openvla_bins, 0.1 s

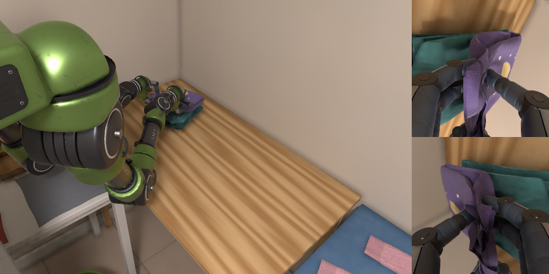R -102 -140 1316, 19 12 98, -35 94 -4, 3, tips 0 -11 144, 12 9 145, -12 9 145. L -212 -178 1355, 38 18 91, 33 -94 5, 4, tips 0 11 144, 12 -10 145, -12 -10 145. Base. Camera 819, 5 -78 -63

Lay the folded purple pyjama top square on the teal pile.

128 129 128 128 128 128 0 128 128 128 128 128 128 128 128 128 128 129 128 128 128 128 1 128 128 128 128 128 128 128 128 128 128 128 128
